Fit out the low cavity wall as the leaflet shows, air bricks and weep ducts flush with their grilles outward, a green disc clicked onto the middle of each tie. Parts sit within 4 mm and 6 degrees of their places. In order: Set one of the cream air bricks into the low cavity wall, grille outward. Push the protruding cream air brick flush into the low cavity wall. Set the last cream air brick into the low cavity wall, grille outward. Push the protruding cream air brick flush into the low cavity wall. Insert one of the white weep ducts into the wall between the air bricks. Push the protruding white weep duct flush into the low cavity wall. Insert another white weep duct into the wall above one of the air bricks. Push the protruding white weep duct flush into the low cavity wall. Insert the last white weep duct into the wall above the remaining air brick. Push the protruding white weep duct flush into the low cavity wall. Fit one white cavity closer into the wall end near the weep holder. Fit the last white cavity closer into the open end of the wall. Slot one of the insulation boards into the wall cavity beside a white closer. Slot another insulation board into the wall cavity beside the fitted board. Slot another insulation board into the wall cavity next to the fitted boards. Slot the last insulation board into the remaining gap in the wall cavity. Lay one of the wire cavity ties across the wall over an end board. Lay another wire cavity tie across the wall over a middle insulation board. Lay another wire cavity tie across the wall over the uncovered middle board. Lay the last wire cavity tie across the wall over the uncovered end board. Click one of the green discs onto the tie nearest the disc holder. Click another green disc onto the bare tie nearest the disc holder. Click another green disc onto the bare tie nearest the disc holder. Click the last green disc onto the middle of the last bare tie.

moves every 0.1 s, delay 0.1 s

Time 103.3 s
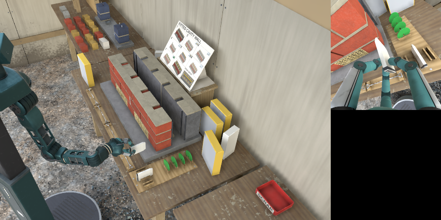C542 R458822531567563539478567429011t500486653i513507653m488507653e352810513

R480501554498503498500
R482502554
R484502555501502499500
R485502555
R486502555501501501500
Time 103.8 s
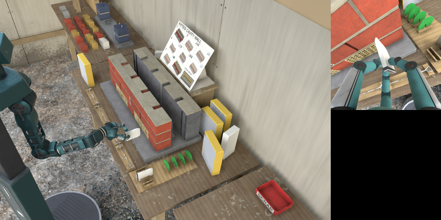C542 R449823556570562535476566429011t500486653i513507653m488507653e341811516

R488502555501500502500
R491502554
R497502546
R502501534502499500500
R503500519
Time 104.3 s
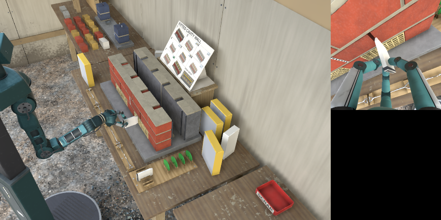C542 R445824584569563536475567430011t500486653i513507653m488507653e345811517

hold
hold
hold
hold
R506500503500500501500
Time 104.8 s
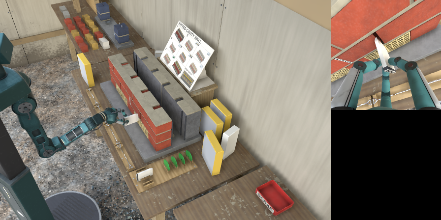C542 R445824585569563537475567430011t500486653i513507653m488507653e346811518

R512500506500500502500
R516500508
R517501508
R519500510
R521499511
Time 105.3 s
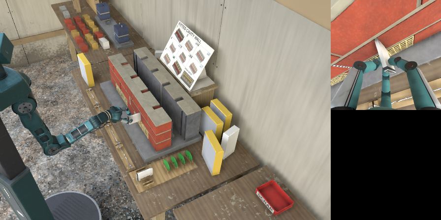C542 R453825590567564537474567430011t500486653i513507653m488507653e354810523

R521499511
R520500510
R513500507
hold
hold
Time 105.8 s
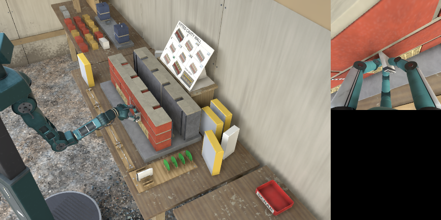C542 R461824594568564536474567430011t500486653i513507653m488507653e361808527

hold
hold
Rt500488500i509505500m490506500
Rt500487498i509505499m491505499
Rt500489496i509505498m491505498
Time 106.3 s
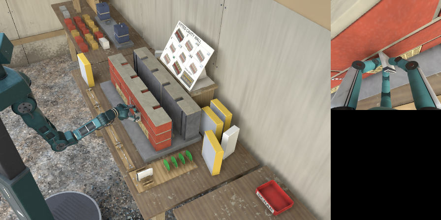C542 R461824594568564537474567430020t500480652i516509652m485509652e361808527

Rt500487499i507504500m492504500
Rt500490502i502501501m497502501
Rt500496505
Rt500499505i498499501m501499501
R502500501
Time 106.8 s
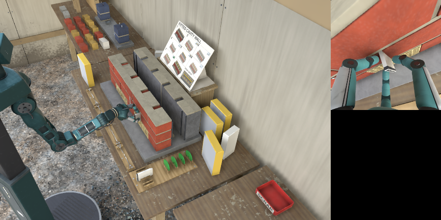C542 R460824593568564537474567430036t500473651i523513652m477513652e361808527

hold
Rt500497502
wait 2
R492502495
R481502489
R474501487
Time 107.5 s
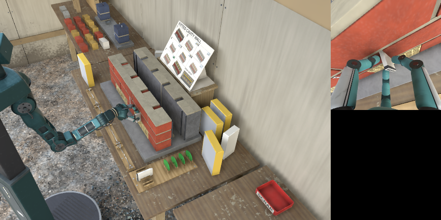C542 R458824592568564537474567430035t500472654i521512653m478513653e357809525

R475500486
R485506487
R497512488i501500500
R503516490
R505515491
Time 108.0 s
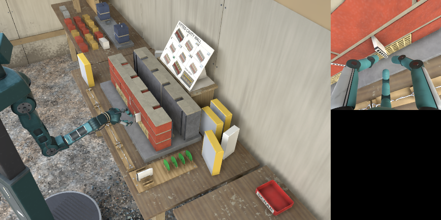C542 R450827586568564537474567430036t500471655i522512653m478513653e349811520

R509509498
R514503505499500500500
R518500510
R520500511
R521500512
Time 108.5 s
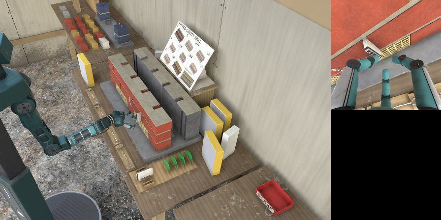C542 R455831586568564536474566430036t500471655i522513653m478513653e354810522

R519499510
R511499506
hold
R503500501
hold
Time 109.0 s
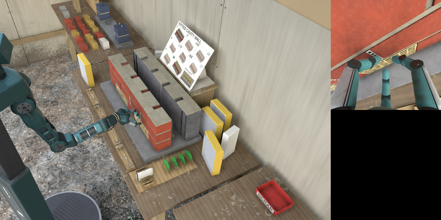C542 R462831590567564536474566430033t500476653i522513653m478513653e361808526

R500499500t500498500i501500500m499500500
R489496494t500497500
R477493486t500497499
R471493472497498498500
R474494461494495496500t500500499
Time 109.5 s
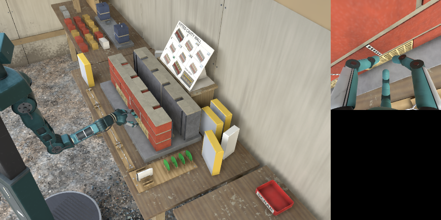C542 R456829586567564536475566429036t500473652i523513653m477513653e356810523

R484497452491492494500t500501501
R493499448489490492500t500501501
R498501445488490491500
R499502445488490490500
R499503445487490491500
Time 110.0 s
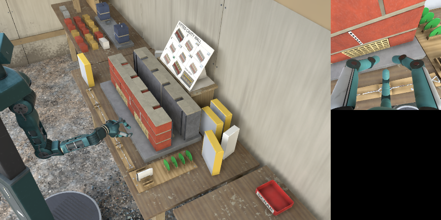C542 R450828557571561536497553415035t500474653i523513653m477513653e344811516

R500504445486489491500
R502505444486489492500
R505506444486489494500
R506508445486489496500
R507510445486489496500
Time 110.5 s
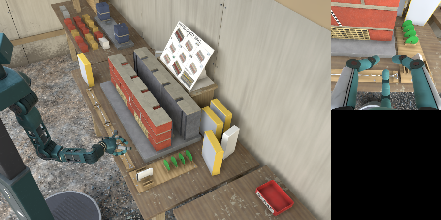C542 R451830532573559536519533408035t500474653i523513653m477513653e349811514

R509512446487489497500
R511515447487489498500
R513518448487489497500
R514520453488490497500
R515520465490492497500
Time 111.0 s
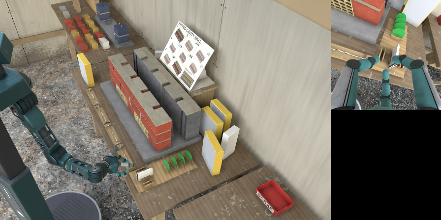C542 R457839502569562537541508409035t500474653i523513653m477513653e368805500

R514517479492494497500
R509511491495496498500
hold
R500500500
hold
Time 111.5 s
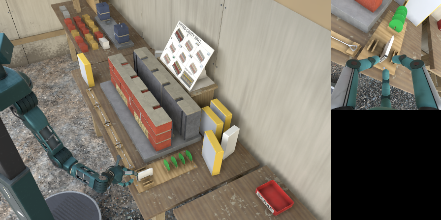C542 R461844496569562537547500412035t500474653i523513653m477513653e374802495

hold
hold
R508507504
R515514509499500501500
R518517510
R517516509
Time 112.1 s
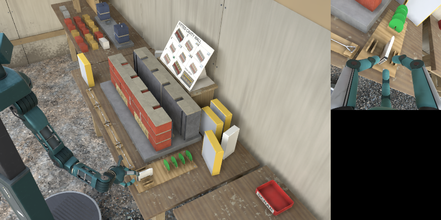C542 R465847499568563536547500412035t500474653i523513653m477513653e378800495

R514512507
R509509505
R504505503
hold
hold
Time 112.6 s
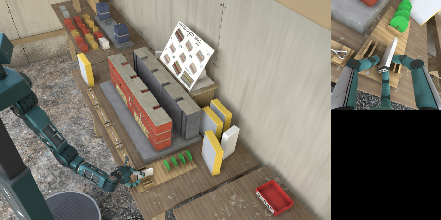C542 R470852502568563536547500412035t500474653i523513653m477513653e383798495

hold
Rt500512500i490494500m510494500
hold
hold
hold
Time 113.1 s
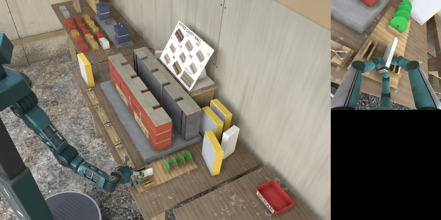C542 R470852502568563536547500412017t500484653i515509653m485509653e383798495

Rt500503499i496498499m503498499
Rt500504498i495497498m505497498
Rt500505497i494497497m506497498
Rt500506496m506496497
Rt500507496i495497497
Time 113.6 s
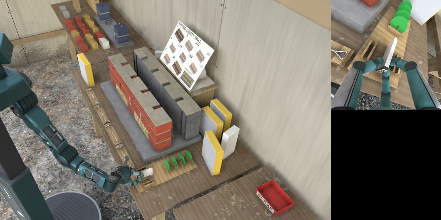C542 R470852502568563536547500412011t500485653i512507652m488507653e383798495

Rt500508495i496498497
hold
hold
R501487500
R500475500
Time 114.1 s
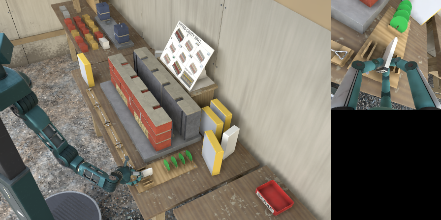C542 R470850501568563536547500412010t500485652i511506651m489506652e382798495

R499468503
R496470507
R492476517
R489484524
R492492519
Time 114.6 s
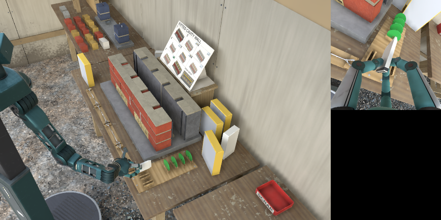C542 R467837507568564536547500412010t500485651i511506651m489506652e377802499

hold
R500500501
hold
R499499502
R494496514501500499500
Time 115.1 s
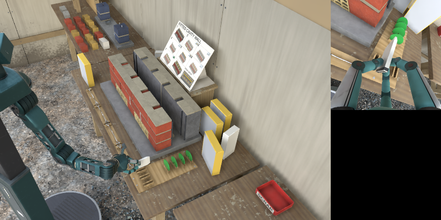C542 R467836510568563536547500412010t500485651i511506651m489506652e375803501

R487493528
R482490540500500499500
R479489547
R478490549500500499500
R478490549
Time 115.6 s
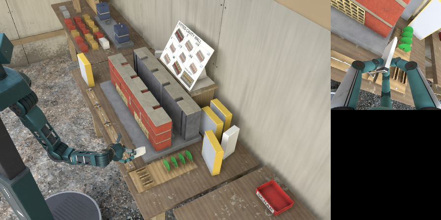C542 R457832530569563536547499412010t500485651i511506651m489506652e363808510

R478491549500499498500
R477492549
R476492549
R476492549501500499500
R476494549
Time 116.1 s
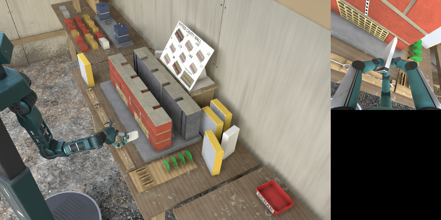C542 R445827555570561536547498412010t500485651i511506651m489506652e350811516

R476495548500500499500
R476496548
R475496548
R475497549
R476497550
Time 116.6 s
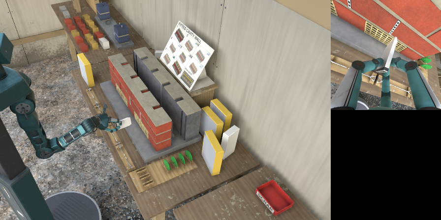C542 R432825580571561535546497411010t500485651i511506651m489506652e344811517

R478498550
R479499550
R479499551501499501500
R480499551
R481499551
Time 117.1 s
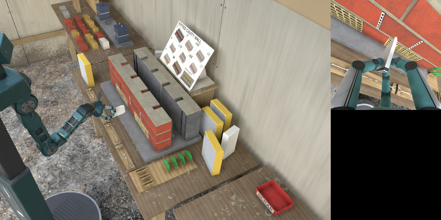C542 R422824604571561536547498412010t500485651i511506651m489506652e347811521

R481500551501500501500
R481500552501500502500
R482500552
R483500552
R484500552500499501500
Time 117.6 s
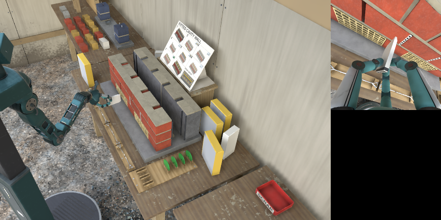C542 R412824634570562536546499411010t500485651i511506651m489506652e353807540

R486500552
R488500550501500501500
R493500542
R498500532
R501500517500499501500
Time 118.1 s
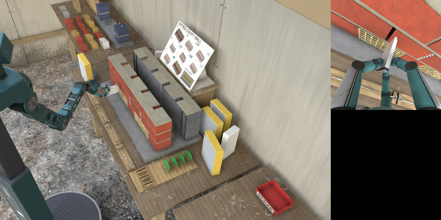C542 R407825656569563536546500411010t500485651i511506651m489506652e355800556

hold
R501499500
hold
hold
R502500501499501501500
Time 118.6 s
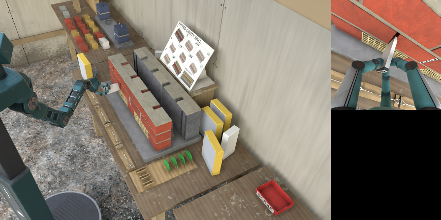C542 R407824659568563536547500412010t500485651i511506651m489506652e356798560

R505500502497502503500
R509500504
R512500505498501502500
R514500507
R516499508
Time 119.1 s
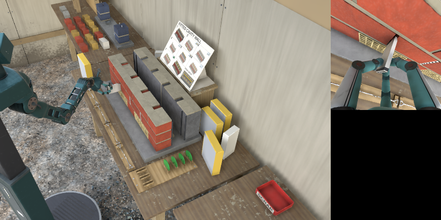C542 R412825661567567532545499411010t500485651i511506651m489506652e359794565

R518500509
R520500510
R521500511
R519500510
R512499506
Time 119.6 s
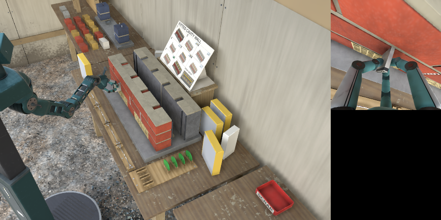C542 R421825666567567532545499410010t500485651i511506651m489506652e365787571

hold
hold
R499500500
hold
Rt500491500i510506500m490506500
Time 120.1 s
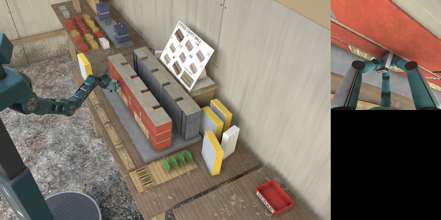C542 R423825667567567532545499411010t500485651i511506651m489506652e366786571

Rt500484500i509505499m491505499
Rt500484499i509505498m491505498
Rt500493500i508505500m491505500
Rt500502501i504502502m495503501
Rt500506501i504502504m498501502
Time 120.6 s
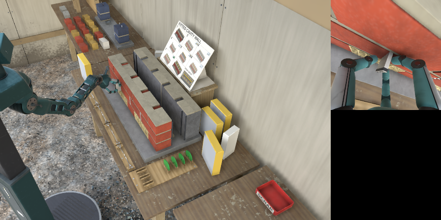C542 R422825667567567532545499411037t500470651i521512650m477513651e366786571

Rt500505501
Ri503502504
Ri505503504
Ri506504504
Ri508504502
